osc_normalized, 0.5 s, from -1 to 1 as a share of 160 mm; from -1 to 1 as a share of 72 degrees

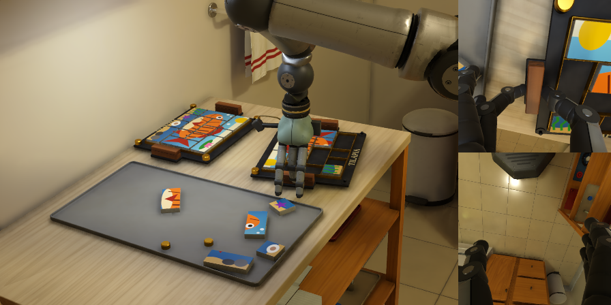R 404 72 1057, 0 0 -100, 0 100 0, 126, tips 0 -75 145, 23 74 147, 0 74 147, -23 74 147. L 314 564 884, -1 0 -100, 100 -1 -1, 15, tips 0 16 144, 23 -79 145, 0 -16 146, -23 -78 145. Base. Camera -1029 272 1632, 85 28 -45, 29 -96 -6

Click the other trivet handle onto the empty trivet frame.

[0.000, 0.000, 0.000, 0.000, 0.000, 0.000, -1.00, 0.000, 0.000, 0.000, 0.000, 0.000, 0.000, 0.000, 0.000, 0.000, 0.000, 0.000, 0.000, -0.001, -0.003, 0.008, 0.000, 0.000, 0.000, 0.64, 0.000, 0.051, 0.012, 0.000, -0.008, 0.001, 0.000, -0.066, 0.014, 0.000, 0.000, 0.000, 0.000, 0.000, 0.000]
